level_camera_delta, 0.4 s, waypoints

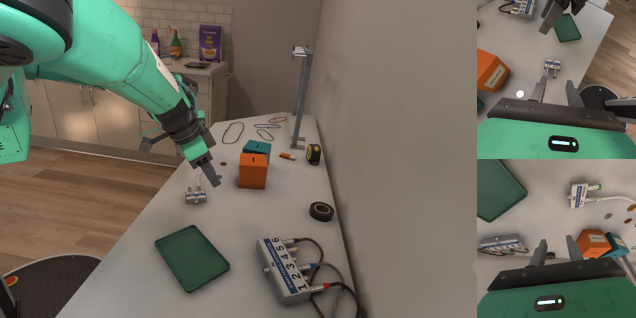R -40 332 550, 44 89 15, -31 0 95, 40. L -122 338 691, 17 69 -71, -97 0 -23, 40. Camera 443, 3 46 89, 100 -7 0

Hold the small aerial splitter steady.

R500501500 L498500500500500500500
